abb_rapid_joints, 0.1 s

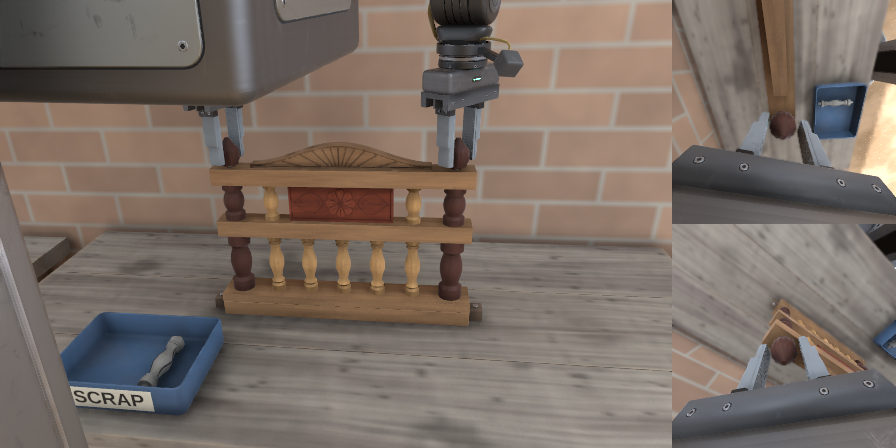R joints 100 24 -127 97 -56 5 -74, 531 -223 273, 0 0 -100, -83 56 0, 41. L joints 91 15 -110 100 -71 -2 75, 488 116 274, 0 0 -100, -99 17 0, 41. Torso joints 894. Camera -212 -256 495, 88 26 -41, 26 -96 -4
T_ROB_R: MoveAbsJ [100.3,23.8,-127.3,97.4,-56.2,5.2,-73.6], vmax, fine, tool0;
T_ROB_R: g_MoveTo 41.4;
T_ROB_L: MoveAbsJ [91.2,15.3,-109.5,100.5,-70.8,-2.2,75.0], vmax, fine, tool0;
T_ROB_L: g_MoveTo 40.7;
Set_torso [894.3];

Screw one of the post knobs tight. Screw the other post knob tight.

T_ROB_R: MoveAbsJ [100.4,23.9,-127.5,97.7,-56.0,5.0,-102.9], vmax, fine, tool0;
T_ROB_L: MoveAbsJ [91.1,15.4,-109.1,100.5,-71.1,-2.3,104.4], vmax, fine, tool0;
